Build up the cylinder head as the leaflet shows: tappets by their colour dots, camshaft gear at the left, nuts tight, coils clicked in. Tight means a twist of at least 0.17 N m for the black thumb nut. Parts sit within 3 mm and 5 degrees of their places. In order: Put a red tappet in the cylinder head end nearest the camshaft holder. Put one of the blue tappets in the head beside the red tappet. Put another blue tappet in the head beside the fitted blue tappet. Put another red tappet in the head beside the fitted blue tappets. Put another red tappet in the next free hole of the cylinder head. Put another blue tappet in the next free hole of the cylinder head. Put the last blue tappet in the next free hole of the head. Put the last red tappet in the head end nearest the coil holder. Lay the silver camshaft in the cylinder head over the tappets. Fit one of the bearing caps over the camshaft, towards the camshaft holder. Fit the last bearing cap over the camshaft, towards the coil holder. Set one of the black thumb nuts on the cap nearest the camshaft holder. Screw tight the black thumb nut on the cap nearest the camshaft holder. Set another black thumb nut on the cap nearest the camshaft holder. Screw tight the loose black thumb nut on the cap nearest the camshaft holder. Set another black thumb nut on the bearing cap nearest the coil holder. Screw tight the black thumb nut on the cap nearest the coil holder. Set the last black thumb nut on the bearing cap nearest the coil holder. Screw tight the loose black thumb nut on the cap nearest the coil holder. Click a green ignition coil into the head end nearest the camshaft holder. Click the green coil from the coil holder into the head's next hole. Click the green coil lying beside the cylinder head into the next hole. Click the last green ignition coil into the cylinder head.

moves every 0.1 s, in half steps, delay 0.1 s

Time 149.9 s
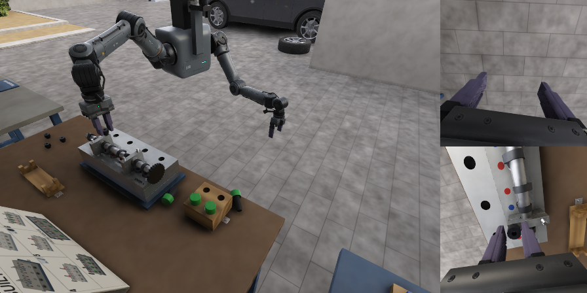C538 R392627433500600500449500414030e407552516 L592718566500600500568500574094e532668634

R501500498500396500500
R500502500500394500500
R499502502500394500500
R502500501500396500500
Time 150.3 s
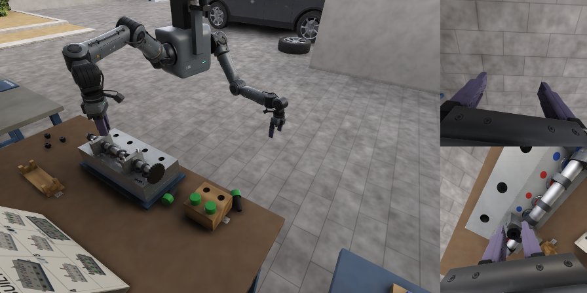C538 R392627433500600500527500404030e407557513 L592718566500600500568500574094e532668634

R500500500501396498500e489516491
R500500500503402500500e491506498
R500500500500440500500
R500500500500480500500
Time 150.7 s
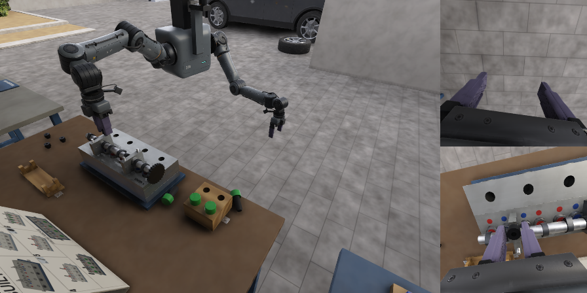C538 R392627433500600500587500451030e406560511 L592718566500600500568500574094e532668634

hold
R500500500500502500482
hold
hold
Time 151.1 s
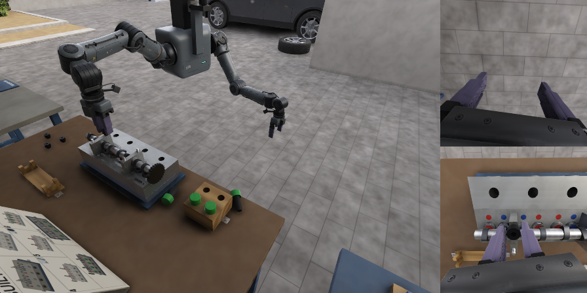C538 R392627433500600500591500459030e406560511 L592718566500600500568500574094e532668634

R500500500500500500500
hold
hold
R500500500500508500500
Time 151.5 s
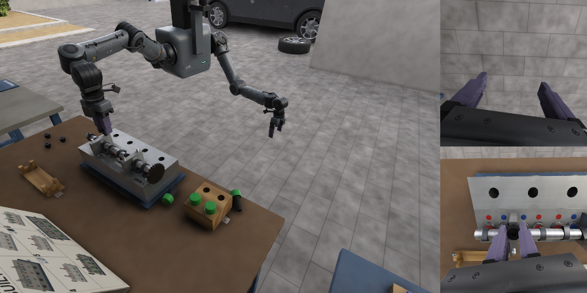C538 R392627433500600500591500459022e406560511 L592718566500600500568500574094e532668634

R500500500500544500500
R500500500500584500500
R500500500500602500500
R500500500500606500500
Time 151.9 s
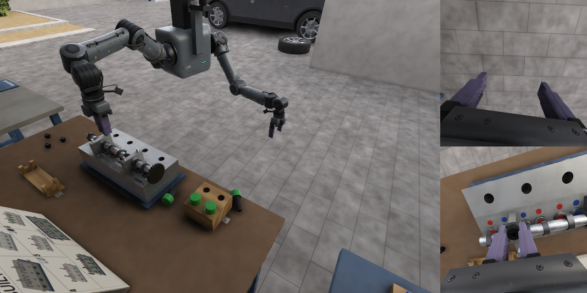C538 R392627433500600500572500431022e407558512 L592718566500600500568500574094e532668634

R500500500500606500500
R500500500500606500500
R500500500500606500500
R499500502500606500500
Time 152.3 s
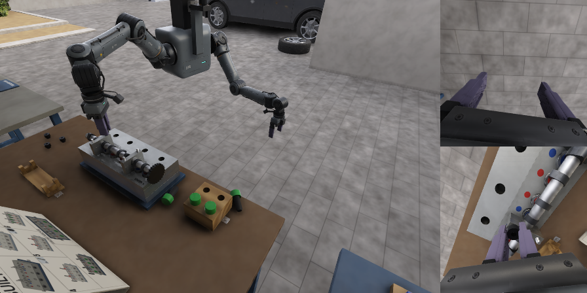C538 R392627433500600500500500400022e407553515 L592718566500600500568500574094e532668634

R499500502500604500500
R499500502500604500500
R499500502500604500500
R499500502500606500500
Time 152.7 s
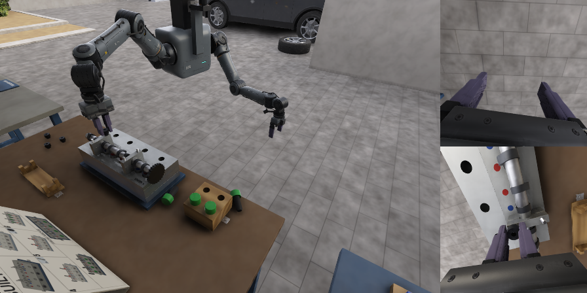C538 R392627433500600500427500431022e406549518 L592718566500600500568500574094e532668634

R500500503500606500500
R500500503500604500500
R500500503500604500500
R500500503500606500500
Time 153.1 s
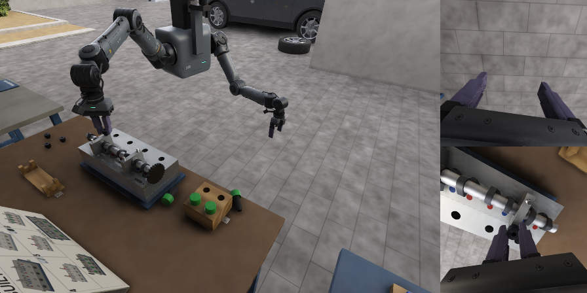C538 R392627433500600500400500505022e404548520 L592718566500600500568500574094e532668634

R500500503500606500500
R500500503500604500500
R502500501501604498500
R502500501501606498500
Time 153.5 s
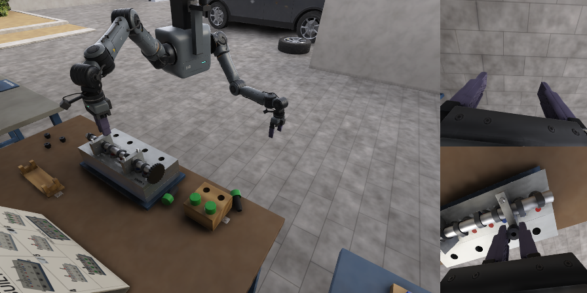C538 R391627433500600500435500576022e402548519 L592718566500600500568500574094e532668634

R502500501500606500500
R502500501500606500500
R502500501498604499500
R503500500498604499500
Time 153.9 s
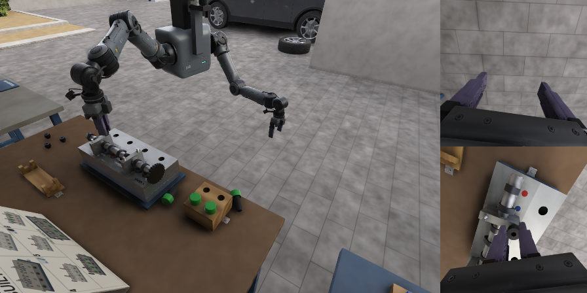C538 R391627433500600500511500599022e401551517 L592718566500600500568500574094e532668634

R503500500500606500500
R503500500500606500500
R503500500498606499500
R501500498498606499500e499518489
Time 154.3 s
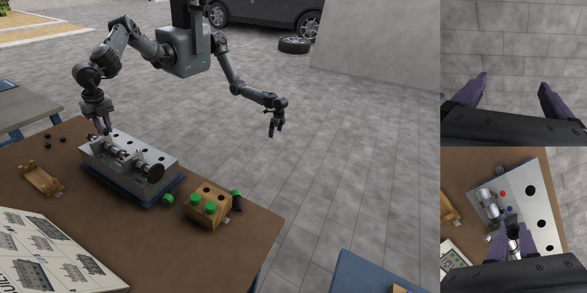C538 R392627433500600500580500560022e400555515 L592718566500600500568500574094e532668634

R501500498501604498500
R501500498501604498500e504518488
R501500498498606499500
R501500498498606499510e499510494
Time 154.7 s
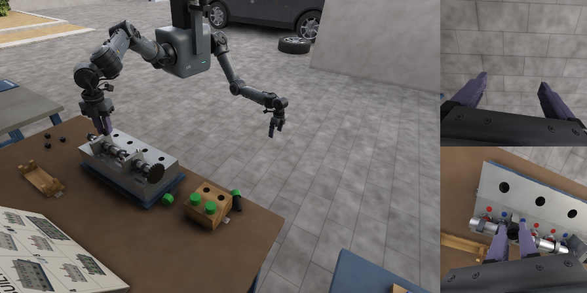C538 R392627433500600501599500484022e400560512 L592718566500600500568500574094e532668634

R501500498500606500508
R500500500500598500500e502510494
R500500500498560499500
R500500500500520500500
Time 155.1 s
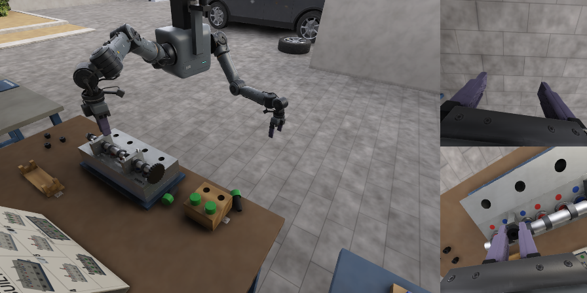C538 R392627433500600500558500419023e401562510 L592718566500600500568500574094e532668634

hold
hold
hold
hold
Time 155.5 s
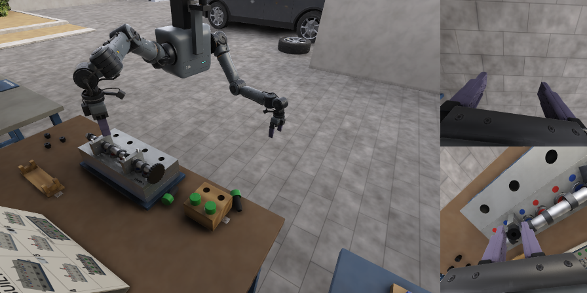C538 R392627433500600500550500414030e401563510 L592718566500600500568500574094e532668634

R498500499500454500500
R500500500500410500500
R500500500500396500500
R500500500500394500500
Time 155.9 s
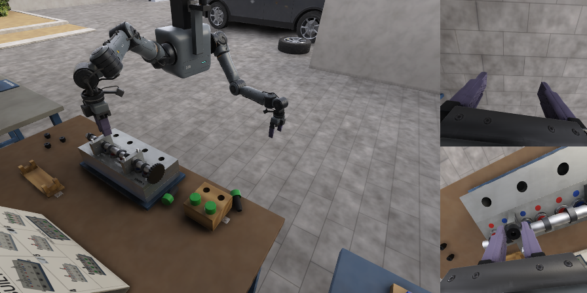C538 R392627433500600500576500435030e400560511 L592718566500600500568500574094e532668634

R500500500500394500500
R500500500500396500500
R500498500500396500500
R500498500500394500500
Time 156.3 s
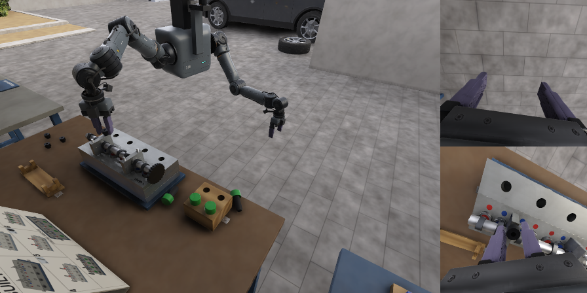C538 R392627433500600500599500511030e400555515 L592718566500600500568500574094e532668634

R500500500500394500500
R500500500500396500500
R500500500498396499500
R500500500498394499500
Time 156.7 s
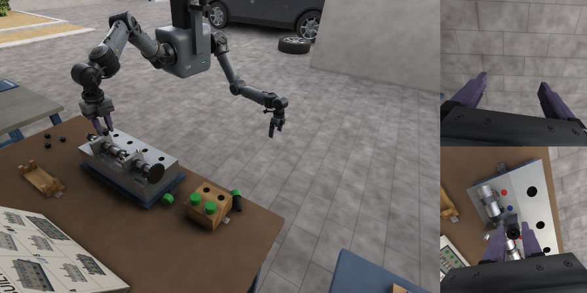C538 R392627433500600500560500580030e401551517 L592718566500600500568500574094e532668634

R500500500500394500500
R500500500500396500500
R500500500500396500500
R498500499500394500500
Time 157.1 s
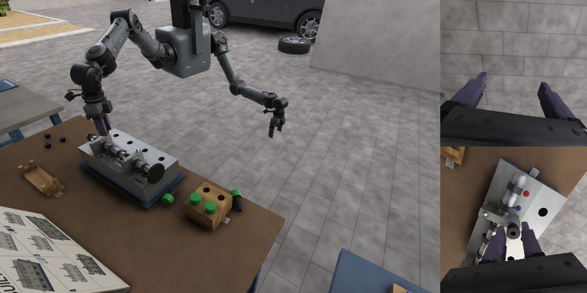C538 R392627433500600500484500599030e402549519 L592718566500600500568500574094e532668634

R500500500500394500500
R500500500500396500500
R500500500500396500500
R500500500498394499500
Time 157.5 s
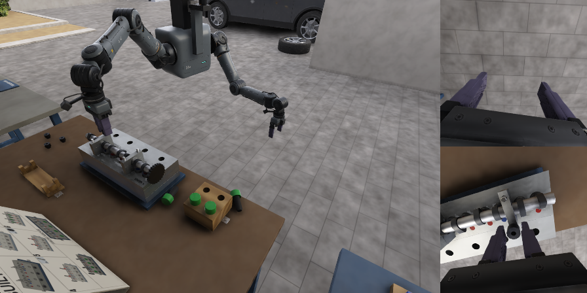C538 R392627433500600501417500556030e404548519 L592718566500600500568500574094e532668634

R500500500498394499500
R500500500500396500500e513512490
R501498498500396500500
R500500500500394500500
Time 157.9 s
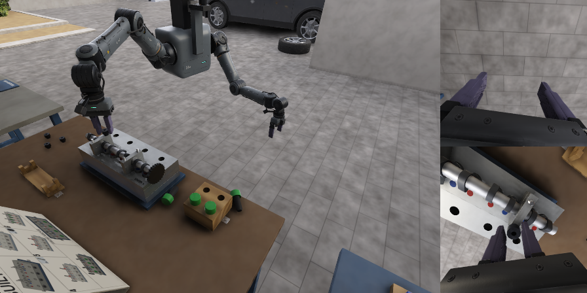C538 R392627433500600500402500478030e407549518 L592718566500600500568500574094e532668634

R500500500500394500500
R500500500500396500500
R500500500501396498500
R500502500501396498500
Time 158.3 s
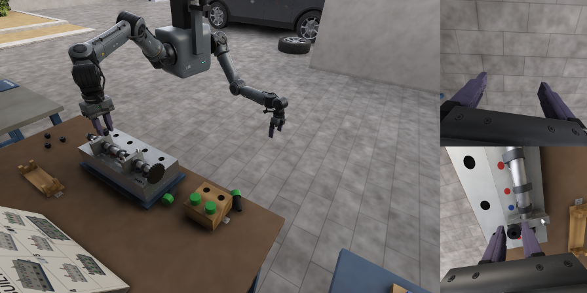C538 R392627433499600500449499414030e408552516 L592718566500600500568500574094e532668634

R500502500500394500500
R502500501500394500500
R502500501500396500500
R500500500500396500500
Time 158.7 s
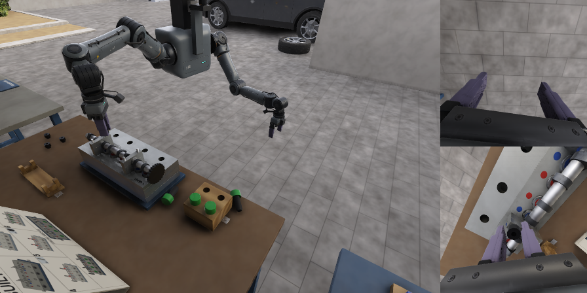C538 R392627433500600500527500404030e407557512 L592718566500600500568500574094e532668634

R500500500501394498500e489514494
R500500500502402501500e491500498
R500500500500440500500
hold
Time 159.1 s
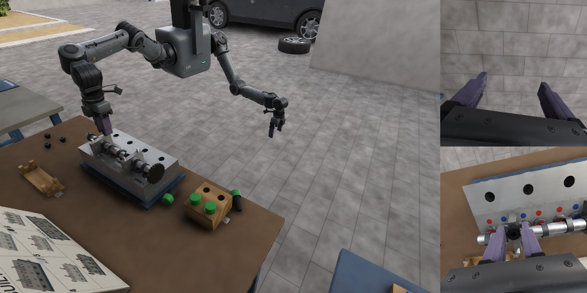C538 R392627433500600500587500451030e406560511 L592718566500600500568500574094e532668634

R500500500500498500500
R500500500500500500482
hold
hold
hold
